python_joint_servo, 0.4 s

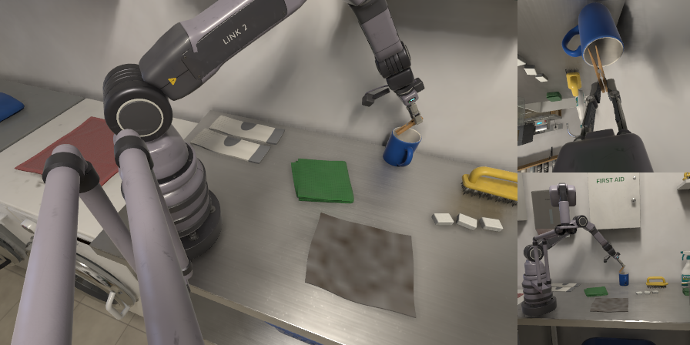R joints 2 57 81 -62 10 -103, 649 -50 168, 60 -17 -78, 33 94 5, 11. Camera 14 -426 569, 30 64 -71, 91 -42 0
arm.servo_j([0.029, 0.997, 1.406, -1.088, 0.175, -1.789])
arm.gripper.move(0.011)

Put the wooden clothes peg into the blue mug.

arm.servo_j([0.025, 1.010, 1.381, -1.251, 0.171, -1.682])
arm.gripper.move(0.000)
